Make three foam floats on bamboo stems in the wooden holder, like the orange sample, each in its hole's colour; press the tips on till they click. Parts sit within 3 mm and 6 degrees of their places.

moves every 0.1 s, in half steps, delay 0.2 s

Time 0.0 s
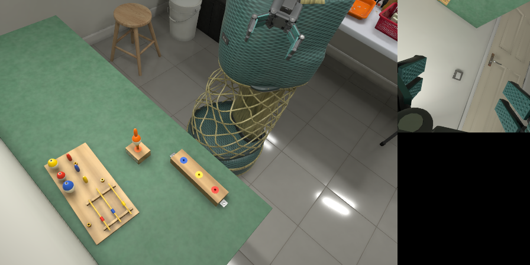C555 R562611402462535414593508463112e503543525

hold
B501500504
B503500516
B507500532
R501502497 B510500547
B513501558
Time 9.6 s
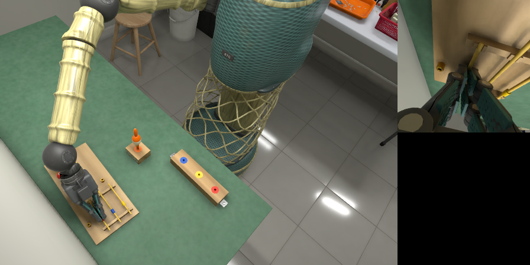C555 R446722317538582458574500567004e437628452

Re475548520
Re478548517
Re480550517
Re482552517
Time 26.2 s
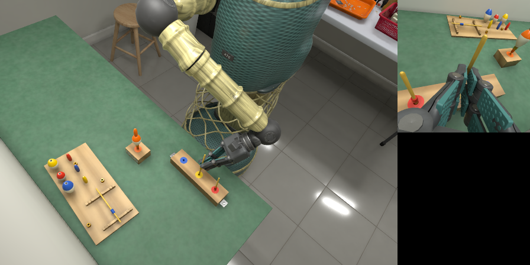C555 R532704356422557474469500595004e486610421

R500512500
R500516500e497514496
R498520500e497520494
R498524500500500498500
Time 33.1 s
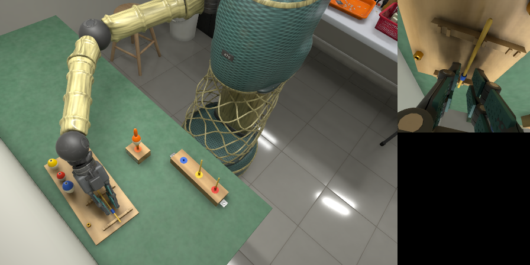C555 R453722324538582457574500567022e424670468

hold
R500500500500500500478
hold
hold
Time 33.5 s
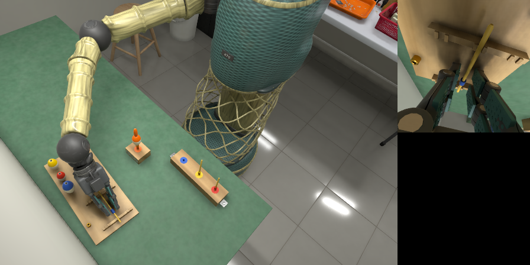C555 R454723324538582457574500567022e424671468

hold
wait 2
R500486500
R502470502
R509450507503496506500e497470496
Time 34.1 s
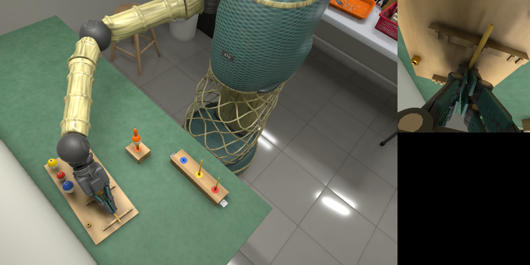C555 R454723324538582457574500567004e424670468

R520440513504492512500e497460494
R529444518507490521500e497442496
R536460525510486529500e502436488
R541468528511482531500e506440485
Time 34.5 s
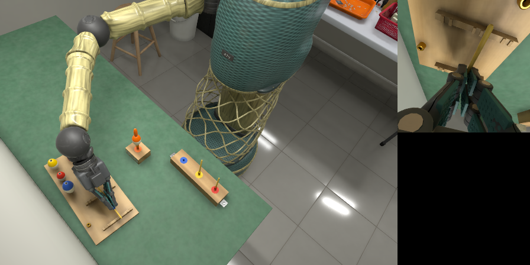C555 R456712326535585460572503569004e423661468

R541474530511482531500
R541478530511484533500
R543480530511484533500e514446482
R545480530511484531500
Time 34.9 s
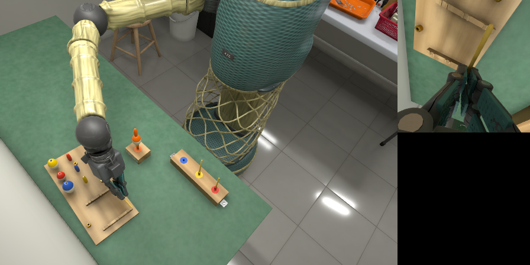C555 R464706332518594470561514578004e424648465

R545484532511482531500
R543482532511482533500e521444479
R545486534511484533500e525452474
R545488532513484530500e528452472
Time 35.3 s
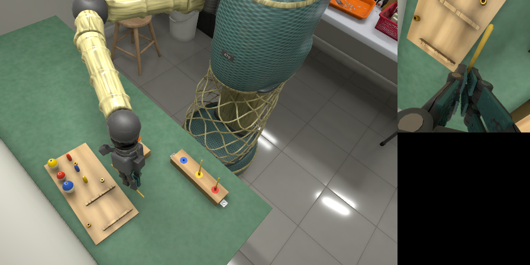C555 R474702339499597477546521586004e428637461

R545488532513484531500e532448471
R547490532511484533500e534450471
R545490532511484533500e538452468
R545490532511484531500e538458468
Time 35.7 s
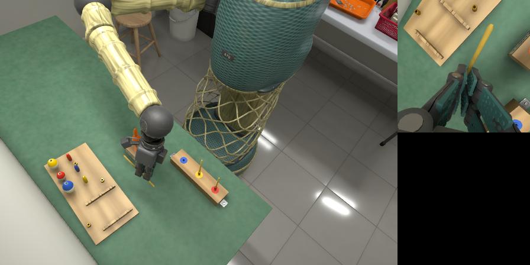C555 R483699346478596484530523593004e434626455

R545492532511484531500e542458468
R543494534511484533500e547456465
R545494534511484533500e549458464
R547496533511484531500e551462464
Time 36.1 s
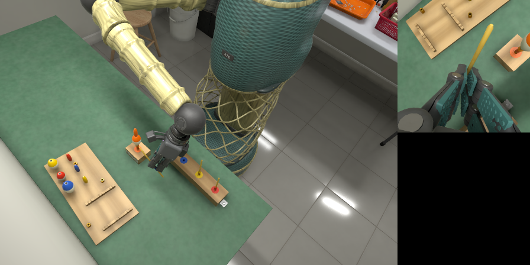C555 R493697353458589486513521597004e443617449

R547496532511484531500e555464464
R545498532511484533500e559468461
R547500532511484533500e565466460
R547504532511484531500e577450462
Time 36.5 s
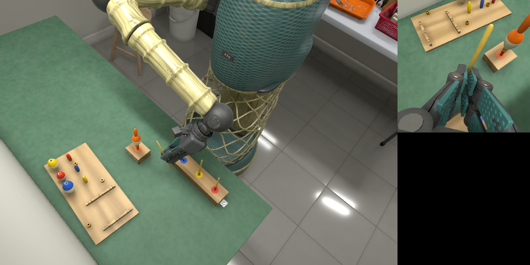C555 R503696360439578486497515599004e455609441

R547506532511484531500e593438462
R547514532510486527500e588458463
R543524530507488523500e569488464
R527528520506494513500
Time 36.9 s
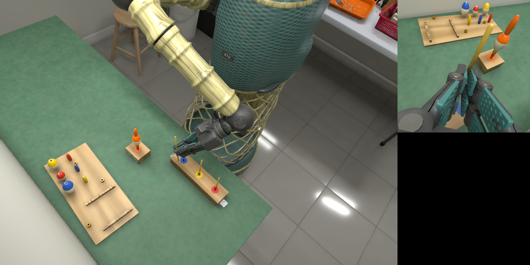C555 R513697366424563483482505598004e473599433

R511522508503498504500
R502512502
hold
R500500500500500500500
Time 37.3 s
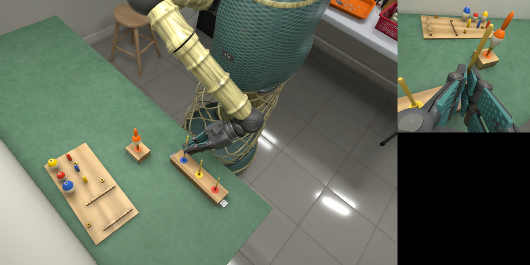C555 R518702370420557482478500597004e478600429

hold
R500502500
R500506500
R500512500
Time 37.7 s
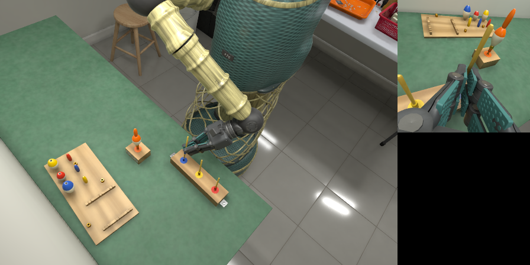C555 R518702370420557482478500597004e478600429

R500512500
R500510500
R500510500
R500512500e495512497
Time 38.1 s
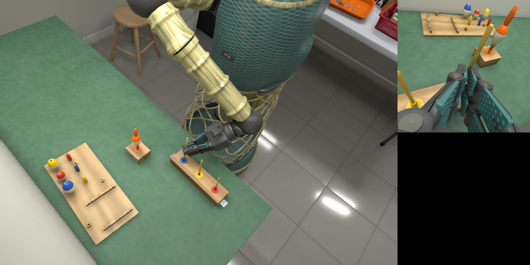C555 R518704370420557482478500597004e479601428

R500516500e495516495
R498520500500500498500
R498524500
R500524500499500496500
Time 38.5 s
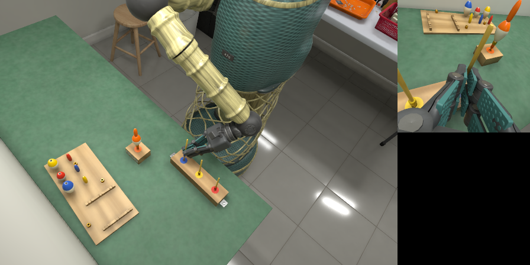C555 R518708370420557482478500597004e478604427

R500520500499500496500
R498514500499500496500
hold
hold
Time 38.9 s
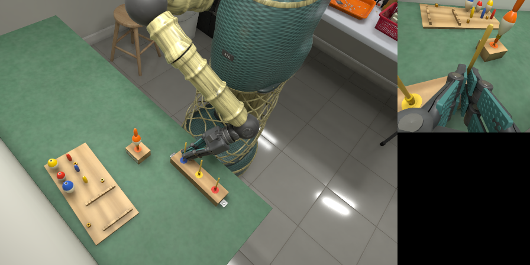C555 R517712370422559481478501597004e478607426

R500502500500500500516
hold
hold
hold
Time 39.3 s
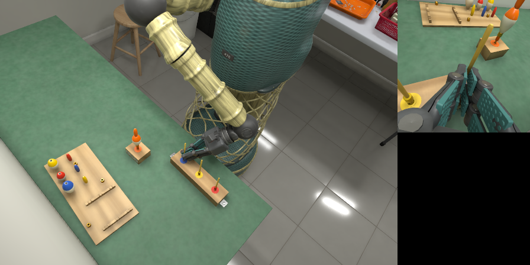C555 R517713370422560481478501597009e478607426

R500496500
R500484500e491494507
R500470500e492486511
R500444500e493466519
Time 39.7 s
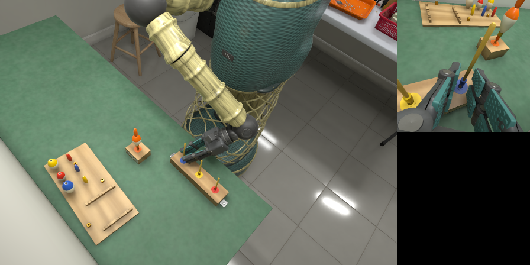C555 R517712370422560481478501597022e477606427

R502418500e490446530
R502402502e491440536
R498398498e496434539
R482410486502496498500e511414547
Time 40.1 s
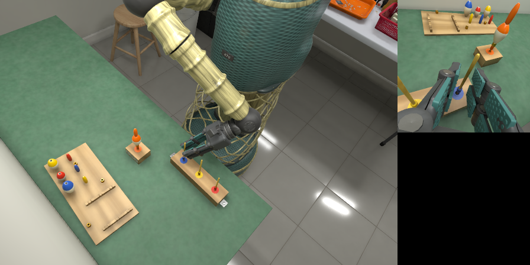C555 R517698370422560481477502597022e475597432

R463426471504492497500e501426548
R443454454503488495500e470468543
R424484438505486491500e446502534
R413506432505482491500e442518529
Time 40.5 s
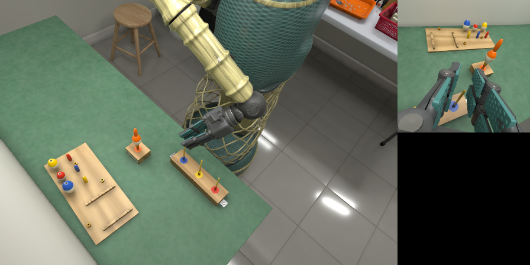C555 R512680366424561479473500596022e473584442

R417514433505482491500e443526525
R422522435505480491500e446534520
R420528435505480491500e448538516
R420534435505482491500e451542513
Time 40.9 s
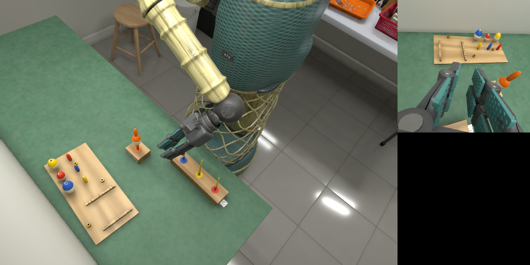C555 R495681352431567473462498593022e462589447

R420536437505482491500e455546511
R422540437505480491500e457550508
R422540437504480489500e460550506
R424544438504480489500e464554503
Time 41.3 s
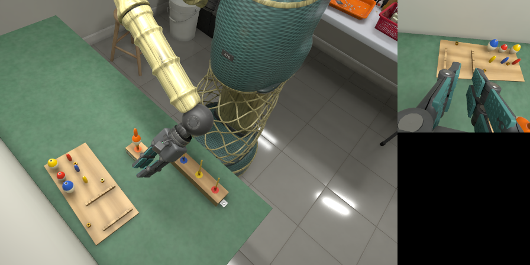C555 R477688338440573468450497587022e452598449

R424546438505480491500e468558501
R424548438505480491500e473560496
R424550438503482492500e478564491
R427552440503482492500e482568488
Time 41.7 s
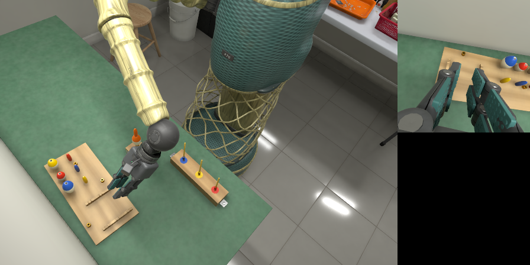C555 R460697325450579464438497579022e446610449

R431554443505482491500e486570488
R438552450503486493500e495562482
R450548459501490496500e500556484
R472538474e500544488
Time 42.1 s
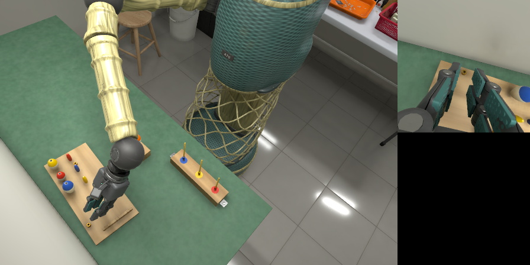C555 R445708313460583461429499570022e444624446

R490528487e503524492
R499516496
hold
hold
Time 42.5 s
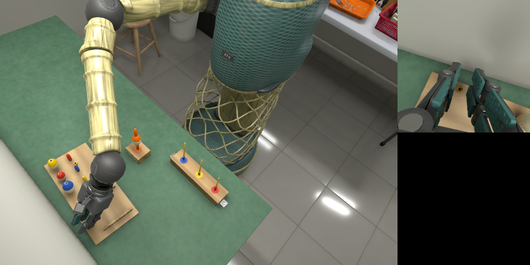C555 R439715308463584461427499568022e444630443

R498510502
R496520503
R496528501
R498528500
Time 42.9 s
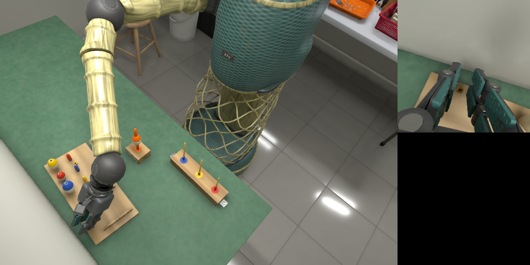C555 R439717308463584460427499568022e444630443

R500522500
R500514502
R500506502
R500502500
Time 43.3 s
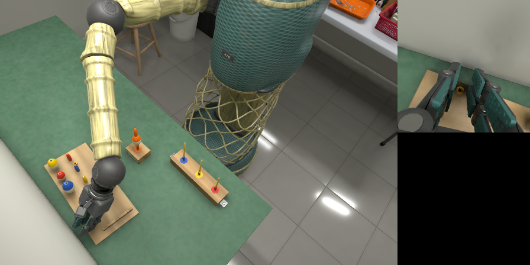C555 R438722308463584460427499568022e444633443

hold
R502500500500500500486
hold
R500500500
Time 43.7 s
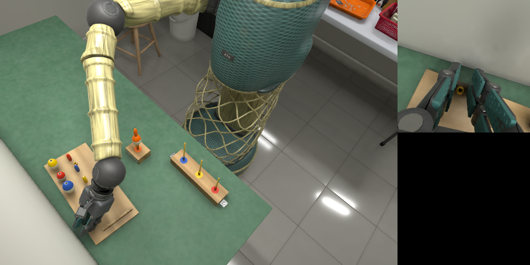C555 R438722308463584460427499568019e444633443

hold
hold
R500500500500500500495
hold
hold
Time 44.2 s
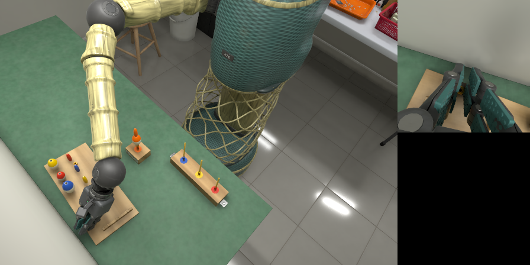C555 R438723308463584460427499568011e444633443

hold
hold
R500502500
Re495510505
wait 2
R500488500
R502474500
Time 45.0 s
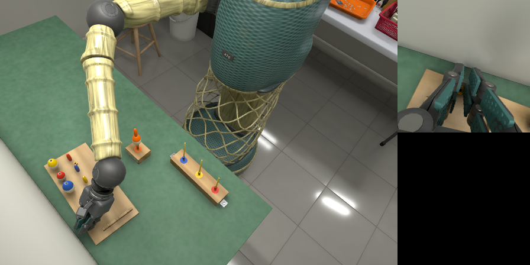C555 R438723308463584460427499568011e443634443

R513450504500498500500
R528436510500496500500
R551434517500492500500e495452519
R574442523500488500500e495452521
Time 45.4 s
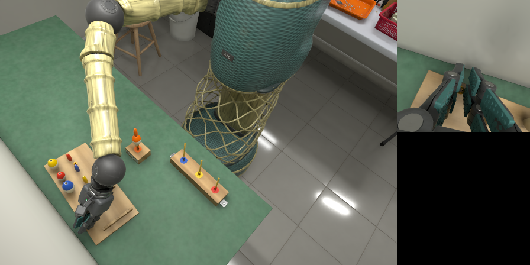C555 R440715309463584460426499567011e443627445

R587450528500486500500e499452518
R591456529502486498500e500458516
R595460528502486498500e504462512
R595464529500486500500e507462509
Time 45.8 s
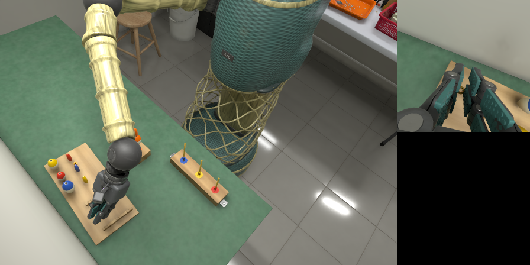C555 R456703314466583456420500560011e443617449

R597468530500486500500e509466507
R597472530502484500500e511468504
R597474530502484500500e514470500
R597474530500486498500e514472500
